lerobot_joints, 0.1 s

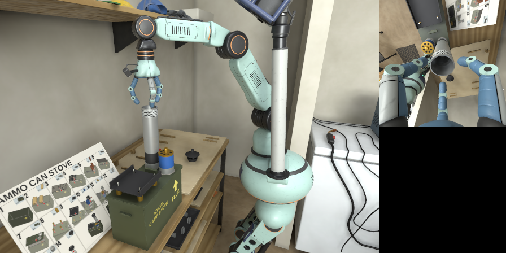R joints -45 23 59 -5 94 88, 396 363 451, 0 -1 -100, 72 -70 1, 69, tips 0 -42 147, 37 21 147, -37 21 147. Torso joints 303. Base. Camera -66 1107 659, 35 -87 -34, -93 -37 0
{"j1.pos": -44.5, "j2.pos": 23.5, "j3.pos": 58.9, "j4.pos": -4.6, "j5.pos": 93.8, "j6.pos": 88.3, "grip.pos": 48, "thumb_x.pos": 0.0, "thumb_y.pos": -42.4, "thumb_z.pos": 146.5, "index_x.pos": 36.7, "index_y.pos": 21.0, "index_z.pos": 146.6, "middle_x.pos": -36.8, "middle_y.pos": 21.4, "middle_z.pos": 146.6, "t1.pos": 303.0, "forward.pos": 0.0, "left.pos": 0.0, "turn_left.pos": 0.0}

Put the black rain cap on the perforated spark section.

{"j1.pos": -44.6, "j2.pos": 23.7, "j3.pos": 57.9, "j4.pos": -4.6, "j5.pos": 94.7, "j6.pos": 88.2, "grip.pos": 49, "thumb_x.pos": 0.0, "thumb_y.pos": -43.1, "thumb_z.pos": 146.6, "index_x.pos": 37.0, "index_y.pos": 21.2, "index_z.pos": 146.6, "middle_x.pos": -36.7, "middle_y.pos": 21.5, "middle_z.pos": 146.6, "t1.pos": 302.9, "forward.pos": -0.2, "left.pos": 0.0, "turn_left.pos": 0.0}
